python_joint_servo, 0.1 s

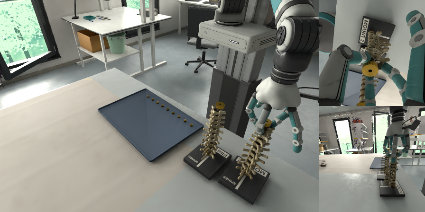R joints -51 51 67 0 62 77, 488 525 237, 0 0 -100, 90 -44 0, 26, tips 0 -17 142, 89 -29 145, 14 23 147, -15 12 144, -96 -31 142. Torso joints 887. Base. Camera 974 721 626, -45 -68 -59, -83 56 -2
arm.servo_j([-0.885, 0.891, 1.164, 0.004, 1.085, 1.338])
arm.gripper.move(0.026)
arm.move_thumb(0.000, -0.017, 0.142)
arm.move_index(0.089, -0.029, 0.145)
arm.move_middle(0.014, 0.023, 0.147)
arm.move_ring(-0.015, 0.012, 0.144)
arm.move_little(-0.096, -0.031, 0.142)
torso.move(0.887)
base.move(0.000, 0.000, 0.000)

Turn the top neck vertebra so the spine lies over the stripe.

arm.servo_j([-0.885, 0.894, 1.161, 0.006, 1.085, 1.347])
arm.gripper.move(0.027)
arm.move_middle(0.014, 0.023, 0.146)
arm.move_ring(-0.016, 0.012, 0.144)
arm.move_little(-0.094, -0.030, 0.144)
